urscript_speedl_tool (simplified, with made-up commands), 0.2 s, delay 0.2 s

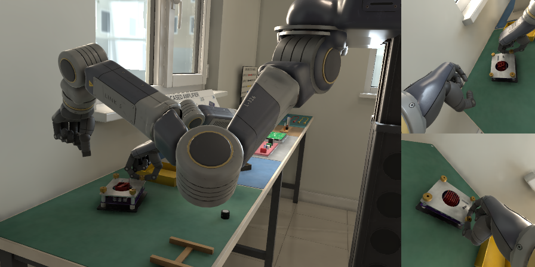R -151 342 919, -7 100 3, -99 -7 13, 3, tips 17 33 106, 19 58 108, 6 45 63, -10 43 56, -22 42 51. L -254 215 728, -1 100 6, 52 6 -85, 14, tips 17 -26 107, 17 -68 108, 6 -43 75, -10 -40 66, -21 -39 60. Base. Camera 386, 1 21 98, 100 -5 0

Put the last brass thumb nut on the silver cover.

right: speedl(in_tool([0.000, 0.000, 0.000, 0.00, 0.00, 0.00]), a=5)
right: rq_move(238)
right: set_thumb([0.000, -0.016, 0.006])
right: set_index([-0.001, 0.024, 0.006])
right: set_middle([0.000, 0.000, 0.000])
right: set_ring([0.000, 0.000, 0.000])
right: set_little([0.000, 0.000, 0.000])
left: speedl(in_tool([0.000, 0.000, 0.000, 0.00, 0.00, 0.00]), a=5)
left: rq_move(239)
left: set_thumb([0.000, 0.000, 0.000])
left: set_index([0.000, 0.012, 0.000])
left: set_middle([0.000, 0.000, 0.000])
left: set_ring([0.000, 0.000, 0.000])
left: set_little([0.000, 0.000, 0.000])
set_base([0.000, 0.000, 0.00])
